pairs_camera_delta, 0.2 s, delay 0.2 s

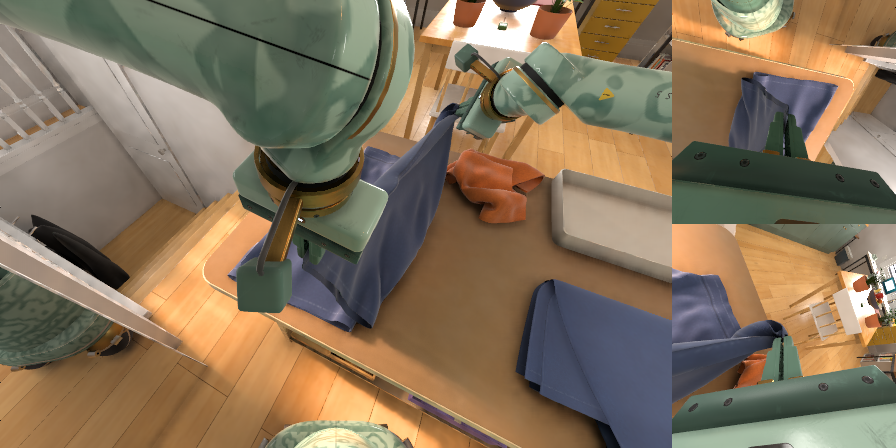R 256 -227 529, 1 -27 96, 43 -87 -24, 2. L -28 29 299, -7 50 86, -89 -43 17, 4. Base. Head 0 53. Camera 462, 0 -61 -80

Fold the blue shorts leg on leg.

R: position x=-41 y=-17 z=+33 rotation rx=-1.3 ry=-2.5 rz=-1.6 grip=-2 | L: position x=-38 y=-1 z=+29 rotation rx=-0.5 ry=-0.3 rz=+0.3 grip=+2 | base forward=+0 left=+0 turn_left=+0.0 | head pan=+0.0 tilt=-0.1
